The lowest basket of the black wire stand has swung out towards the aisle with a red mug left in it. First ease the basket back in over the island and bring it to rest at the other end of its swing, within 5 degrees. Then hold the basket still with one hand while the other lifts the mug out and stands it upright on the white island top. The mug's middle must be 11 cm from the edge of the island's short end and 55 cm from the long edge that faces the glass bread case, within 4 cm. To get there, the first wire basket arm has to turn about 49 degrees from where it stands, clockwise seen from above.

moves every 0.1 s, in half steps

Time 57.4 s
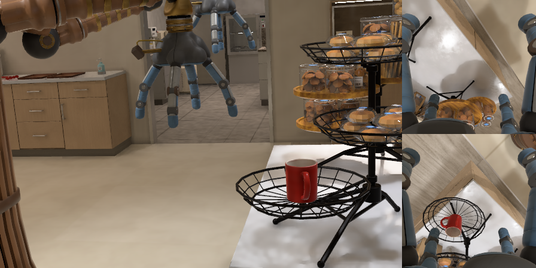C512 R488554562500600500521500598195t500390679i609500679m500609679r391500679e391497525 L512528709502600497400502510196t500610679i610500679m500390679r390500679e449480792

R498498500t500501500i498500500m500498500r502500500 L496498502
R498498500t500504501i493500502m500493502r507500502
Rt500523507i485500504m500485504r515500504 L498498500
Rt500524507i485500504m500485504r515500504
Rt500524506i485500504m500485504r515500504
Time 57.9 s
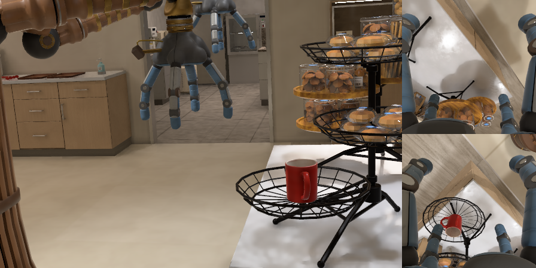C512 R488554562500600500521500598163t500412686i595500683m500595683r405500683e391497525 L512527708502600497400502510196t500610679i610500679m500390679r390500679e449480792

Rt500522503i484500503m500484503r516500503
Rt500517501i484500502m500484502r516500502
Rt500512500i484500502m500484502r516500502
Rt500508499i484500501m500484501r516500501
Rt500508498i484500500m500484500r516500500
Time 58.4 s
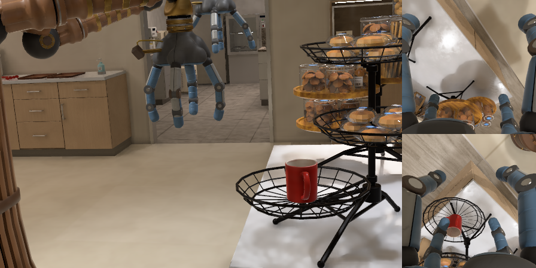C512 R488554562500600500521500598121t500434687i574500686m500574686r426500686e391497525 L512527708502600497400502510196t500610679i610500679m500390679r390500679e449480792

Rt500509498i484500500m500484500r516500500
Rt500510497i487500499m500487499r513500499
Rt500510496i491500498m500491498r509500498
Rt500509496i494500498m500494498r506500498
Rt500509495i495500498m500495498r505500498
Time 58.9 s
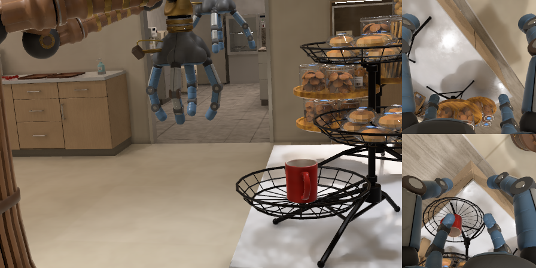C512 R488554562500600500521500598085t500450681i555500684m500555684r445500684e391497525 L512527708502600497400502510196t500610679i610500679m500390679r390500679e449480792

R496498502t500506497i495500498m500495498r505500498
R494496503i495500498m500495498r505500498
Ri495500498m500495498r505500498
Ri496500498m500496498r504500498
Ri496500498m500496498r504500498
Ri497500498m500497498r503500498
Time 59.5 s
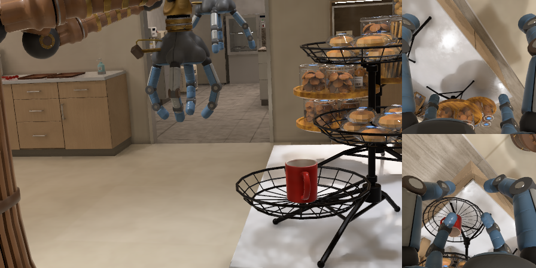C512 R488554562500600500521500598073t500455679i547500680m500547680r453500680e391497525 L512527708502600497400502510196t500610679i610500679m500390679r390500679e449480792

R500500500i495500498m500495498r505500498
R508508497502506498500t500504499i492500498m500492498r508500498
R517516492506512495500t500502500i498500500m500498500r502500500
R529528485509516493500t500504499i495500499m500495499r505500499
R540538480513520491500t500500501i502500500m500502500r498500500
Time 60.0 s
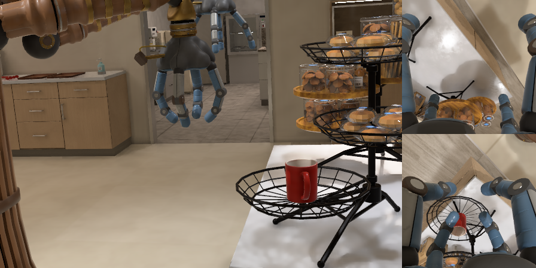C512 R493558560503600504528495596064t500458679i541500679m500541679r459500679e391501525 L512527709502600497400502510196t500610679i610500679m500390679r390500679e449480792

R548544477515526488500e512546503
R554548474517528486500e510546503
R556548474517530486500t500499500e511550505 L496500502
R554548474517530486500e513552507
R554550476514530484500e509552507
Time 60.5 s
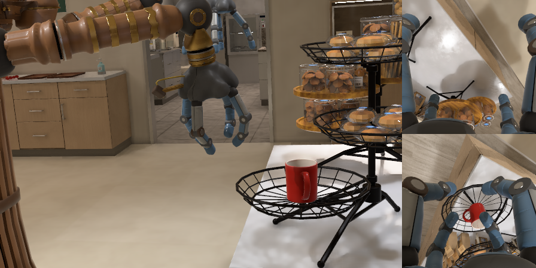C512 R507570554514598516549479585066t500457679i543500679m500543679r457500679e393513525 L512527708502600497400502510196t500610679i610500679m500390679r390500679e449480792

R554550474514530484500e511554509
R556548474516530484500e515552512
R556550476517530486500e516552516
R556548476515530486500e520548520
R552548476514530484500e518550518
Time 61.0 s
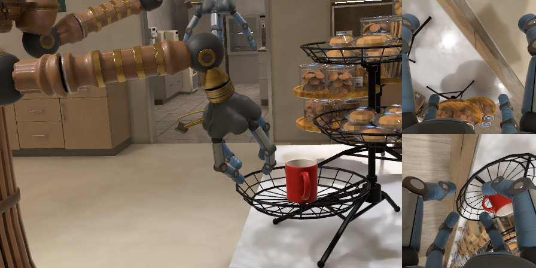C512 R525586546533591525568459561066t500457679i543500679m500543679r457500679e396527528 L512528708502600497400502510196t500610679i610500679m500390679r390500679e449480792

R546542479515526486500e512544519
R538534482511522489500
R529524489507518491500
R517514494505512493500
R506506497
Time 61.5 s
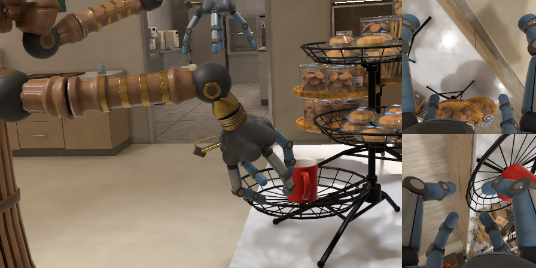C512 R535595541545585527574448542066t500457679i543500679m500543679r457500679e399535531 L512528709502600497400502510196t500610679i610500679m500390679r390500679e449480792

R500498500
hold
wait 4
R498496502
hold
hold
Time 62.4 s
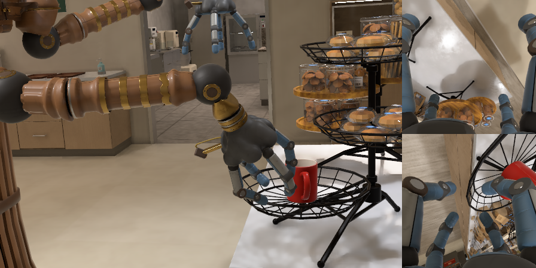C512 R536595541546585527574447542066t500457679i543500679m500543679r457500679e399535531 L512528709502600497400502510196t500610679i610500679m500390679r390500679e449480792

R498500502t500501499
R505508506t500506499i496500500m500496500r504500500
R511520511500500498500t500505500
R518532514t500504500i496500500m500496500r504500500
R520540516t500504500i496500500m500496500r504500500
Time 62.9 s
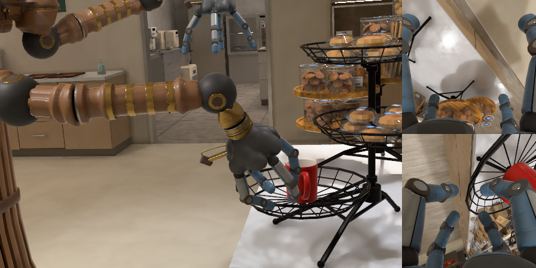C512 R539601543546585527573447542057t500462679i539500679m500539679r461500679e401538534 L512528709502600497400502510196t500610679i610500679m500390679r390500679e449480792

R520538516t500505500i496500500m500496500r504500500
R518532514i496500500m500496500r504500500
R511524511t500504500i496500500m500496500r504500500
R507516509t500504500i496500500m500496500r504500500
R503506506t500504500i496500500m500496500r504500500
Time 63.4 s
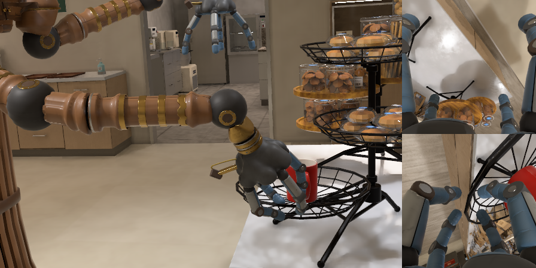C512 R544608546546585527573447542044t500469679i533500679m500533679r467500679e407542540 L512528709502600497400502510196t500610679i610500679m500390679r390500679e449480792

Rt500504500i496500500m500496500r504500500
Rt500504500i495500500m500495500r505500500
Rt500504500i495500500m500495500r505500500
R496498500t500504500i495500500m500495500r505500500
Rt500504500i495500500m500495500r505500500
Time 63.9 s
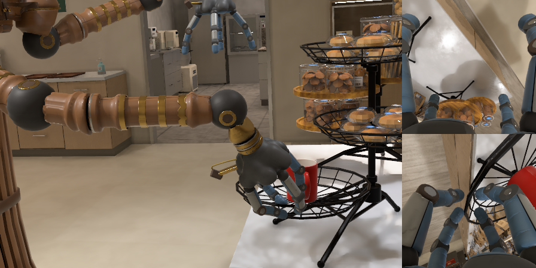C512 R544608546546585527573447542032t500475679i528501679m500527679r473500679e407542540 L512528709502600497400502510196t500610679i610500679m500390679r390500679e449480792

Rt500504500i494499500m500495500r505500500
Rt500504500i494499499m500495500r505500500
Rt500504500i493499499m500495500r505500500
R498498500t500505500i493499499m500495500r505500500
Rt500505500i493498499m500495500r506500500
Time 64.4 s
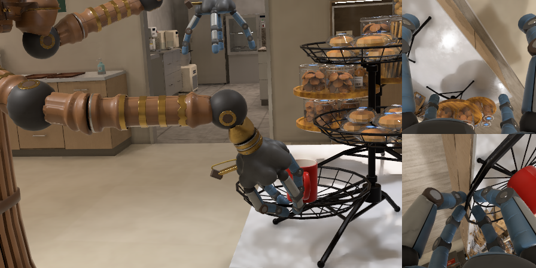C512 R544608546546585527573447542018t500482679i523502680m500520679r479499680e407542540 L512528709502600497400502510196t500610679i610500679m500390679r390500679e449480792

Rt500505500i492498499m500495500r506500499
Rt500505500i492498499m500494500r507501499
Rt500505500i491498499m500494500r507501499
Rt500505500i491497498m500494500r507502499
Rt500505500i490497497m500494499r508502498
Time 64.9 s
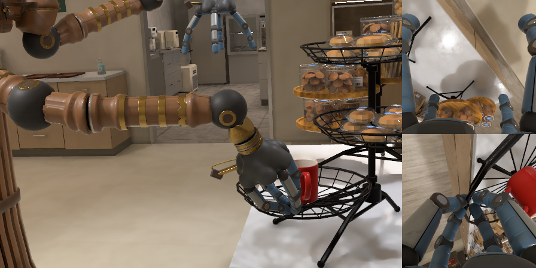C512 R544608546546585527574447542004t500489679i518504682m500513680r484498681e407542540 L512528709502600497400502510196t500610679i610500679m500390679r390500679e449480792

Rt500502500i489496497m500499499r509502498
Rt500500499i489496497r510502497
Rt500503499i492496497m500496498r506502497
Rt500509495i485495491m500486493r514503491
R496498502t500515491i477495485m500478487r523503485e509490507 L498498500t500497500i497500500m500503500r503500500
R489498507498502500500t500518489i471495481m500473483r529503481e500494498 L500502496t500492500i491500500m500509500r509500500
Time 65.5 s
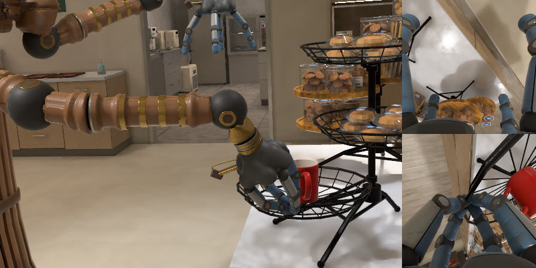C512 R544608546546585527574447542001t500491679i514505681m499511679r486497681e407541540 L512528709502600497400502510196t500609679i609500679m500391679r391500679e449480792

R477498514498506500500i474495483 L499508490498500498500t500488500i488500500m500512500r512500500
R466498524500508500500m501475484r527504482 L501512486t500490500i489500500m500511500r511500500
R461498530500510500500 L502516482496500496500t500492500i489500500m500511500r511500500
R456498537500512500500 L503522476496498496500t500495500i489500500m500511500r511500500
R451498545500514500500e463504474 L507526473494498497500t500495500i490500500m500510500r510500500
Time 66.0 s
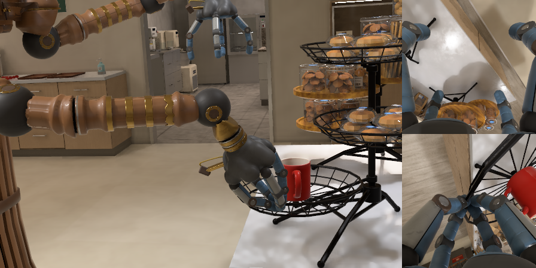C512 R536608553549585522577447535000t500491679i513505680m499511679r487497680e397543532 L514532704504600495400504509166t500594679i591500679m500409679r409500679e451483791

R449498550500514500500e465500476 L509528467494500497500t500494500i496500500m500504500r504500500
R447498554500514502500e470502481 L510532465493500495500t500492500i497500500m500503500r503500500
R448498558502516502500i476494484m502475484r527505482e476504486 L510534463491498495500t500500501i494500500m500506500r506500500
R450498560502516500500 L510536461491498495500t500492501i480500500m500520500r520500500
R452498561500516500500 L510538461491498495500t500499500i500500499m500500499r500500499
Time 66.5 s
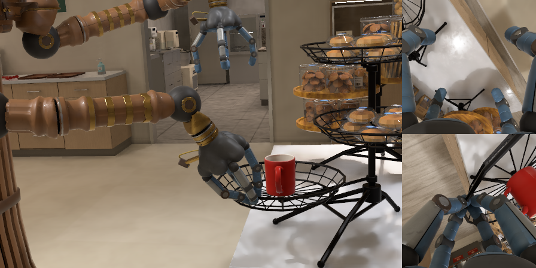C512 R523609568552584514581446522000t500491679i512505680m499511679r487497680e386544525 L517542693507599488401508507148t500587680i580500679m500420679r420500679e455490787

R454498563500516502500 L510536463491498495500t500497499i505500500m500495500r495500500
R458498563500516502500 L510536463491500495500t500501499
R459498565500516502500e509506507 L512536461491500495500
R461498568500516500500t499518489i476493485r527506483 L512536461491498495500
R463498568500516500500 L510536463493498493500
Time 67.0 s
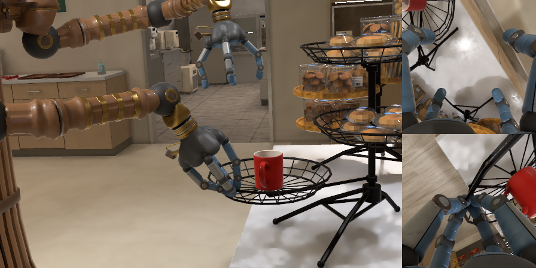C512 R512609585553584505584446508000t500491679i512505680m499511679r487497680e385547526 L522552681511598481401512505149t500584679i584500679m500416679r416500679e458498783

R465498570500516502500 L508536461493498493500
R469498570500516502500e533516527 L510536461491498495500
R471498571500516500500e537514530 L512536463491500495500
R474498573498516500500e542514534 L510536461491500495500
R476498573498516500500t499518489r527507482e548512539 L510536461491498495500
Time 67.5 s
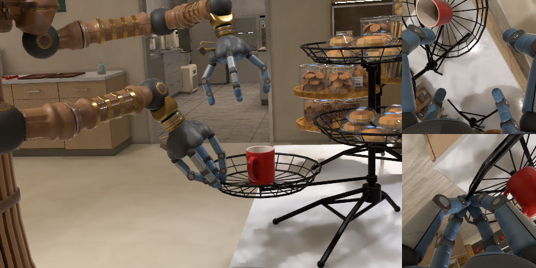C512 R503608603553584497584446494000t500491679i512505680m499511679r487497680e392552532 L525563670516595475402517503149t500584679i584500679m500416679r416500679e461505778

R480498575500518502500e551516545 L510536463491498495500
R482498574500518502500e551516549 L510534463491498495500
R484498576500516500500t499518488i477492485e552514553 L510532465493498495500
R487500570500514500500t499518488r527508482e550512553 L507530469493500495500
R490498561500512500500t499518488 L505524473493500495500
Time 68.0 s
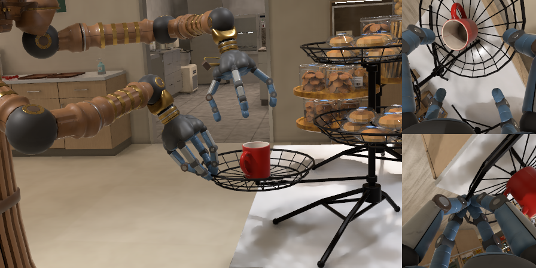C512 R499608621552585489583447481000t500491679i513505680m499511679r487497680e404556545 L529572660519593470402520500149t500584679i584500679m500416679r416500679e464513772

R494498553498510500500t499518488 L504520479
R497498545498510500500t499518489 L504516483496500496500
R497498532500508500500t499518489 L503510486
R498498522500504500500t499518489i477492486 L499506490498498498500
R499498512t498518488r527509482 L499502494
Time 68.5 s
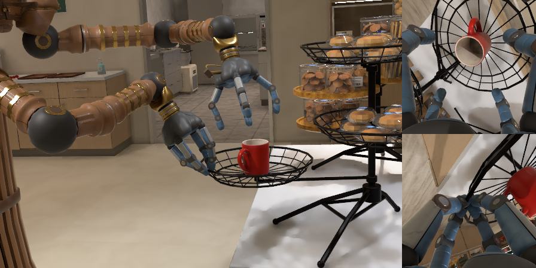C512 R498608633551585483580447473000t500491679i512505680m499511679r487497680e412558554 L531577655522591466403523499149t500584679i584500679m500416679r416500679e464516770

Rt498519488m503475484
Rt498519488
Rt498518488
Rt498518488i477491486
Rt498519488
Rt498519488 L496498500
Rt498519488r527510482 L494496501
Rt498519488
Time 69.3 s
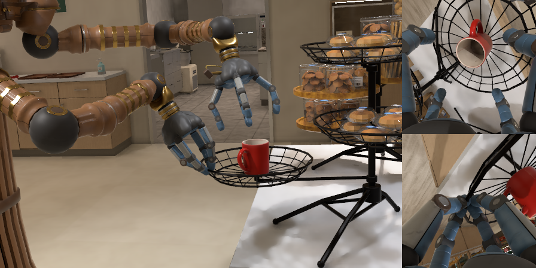C512 R498608634551585483580447473000t500491679i513505680m499511679r487497680e412559555 L530577654522591466403523499149t500584679i584500679m500416679r416500679e464516770

Rt498519488
Rt498519488
Rt498519488i478491486
Rt498519488 L498506498t500492500i495500500m500505500r505500500
Rt498519488 L501518494500502500500t500487500i490500500m500510500r510500500
Rt498519488 L503534492t500487500i489500500m500511500r511500500
Rt498519488r527511482 L505548489500502498500t500493500i489500500m500511500r511500500
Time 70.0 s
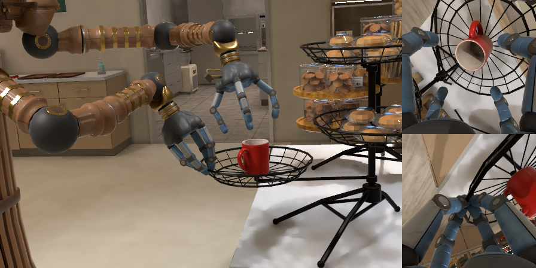C512 R498608634551585483580447473000t500491679i513505680m499511679r487497680e412559555 L531581653522591466403523500130t500573679i576500679m500424679r424500679e465518769

Rt498519488i478490486 L509558487i495500500m500505500r505500500
Rt498519488 L508560483500502498500t500498500i495500500m500505500r505500500
Rt498519488 L506556485t500496500i496500500m500504500r504500500
Rt498519488 L505544489i494500499m500506499r506500499
Rt498519488 L503532494t500488498i483500497m500517497r517500497
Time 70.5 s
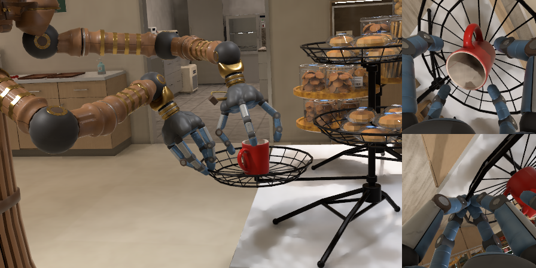C512 R498608634551585483580447473000t500491679i513504680m499511679r487497680e412559555 L534597649522591466403524501116t500568679i568500679m500432679r432500679e465526764

Rt498519488 L501522494500502498500t500497500i496500500m500504500r504500500
Rt498519488 L500514496t500502500i503500501m500497501r497500501
Rt497519488r527512481 L498506498
Rt497519488
Rt497519488
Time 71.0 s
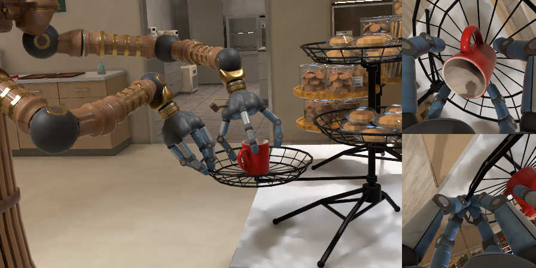C512 R498608634551585483580447473000t500491679i513505680m499511679r487497680e412559555 L534601648522591465403525502113t500567679i566500679m500434679r434500679e465528763

Rt497519488
Rt497519488 Lt500495500i495500500m500505500r505500500
Rt497519488i478489487
Rt497519488 Lt500495500i495500500m500505500r505500500
Rt497519488 Lt500495500i495500500m500505500r505500500
Rt497519488 Lt500495500i495500500m500505500r505500500
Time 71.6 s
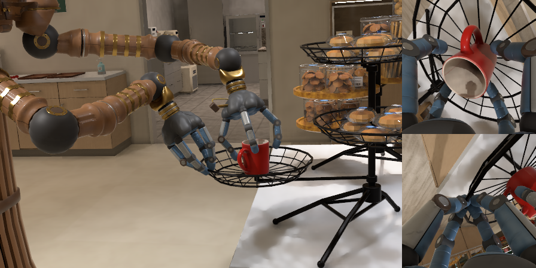C512 R498608634551585483580447473000t500491679i513504680m499511679r487497680e412559555 L534601648522591465403525502101t500560679i560500679m500440679r440500679e465528763

Rt497519488 Lt500495500i495500500m500505500r505500500
Rt497519488r527513482 Lt500495500i494500500m500506500r506500500
Rt497519488 Lt500495500i494500500m500506500r506500500
Rt497519488i479489487 Lt500495500i494500500m500506500r506500500
Rt497519488m503475484r527513481 Lt500495500i494500500m500506500r506500500
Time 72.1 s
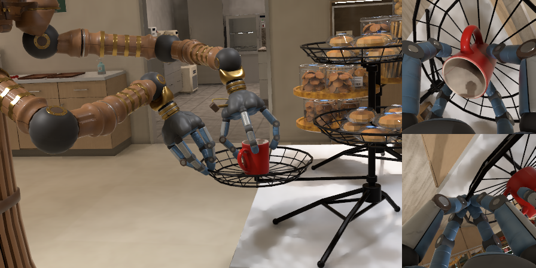C512 R498608634551585483580447473000t500491679i513504680m499511679r487497680e412559555 L534601648522591465403525502084t500552679i552500679m500448679r448500679e465528763

Rt497519488 Lt500495500i494500500m500506500r506500500
Rt497519488 Lt500495500i494500500m500506500r501500500
Rt497519487 Lt500495500i499500499m500502499
Rt497519487 Lt500497499i493500498m500506498r508500498
Rt497520487r527514481 Lt500491497i484500495m500516495r518500495
Rt497519488i479488487 Lt500485494i476500491m500524491r527500490
Rt497519488 L498498500500500500500t500484494i475500491m500525491r527500490
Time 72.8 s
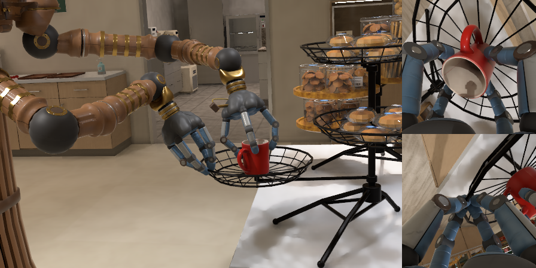C512 R497609634551585483580447473000t500491679i513505680m500511679r487498680e412559555 L534601648522591465403524502075t500547679i547500679m500453679r451500679e465528763

Rt497519488
Rt497520487
Rt497520487
Rt497520487m504475484
Rt497520487 L498488504
Rt497520487 L499472508
Rt497520487 L502452516500498500500
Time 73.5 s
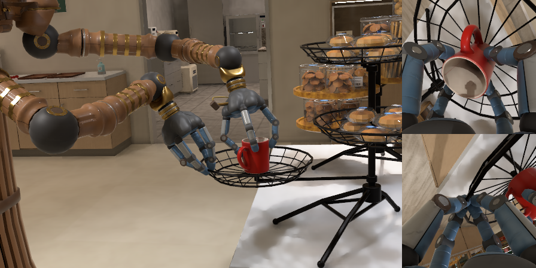C512 R498609634551585483580447472000t500491679i513504680m500511679r487498680e412559555 L535599649522591466403524502074t500547678i547501678m500454678r451500679e465527763

Rt496520487 L505432526500496500500
Rt496520487 L513430545500494500500
Rt496520487 L520446572500494500500e490486539
Rt496520487 L528466592500494500500
Rt496520487 L531486601500492500500i477498492r526501491
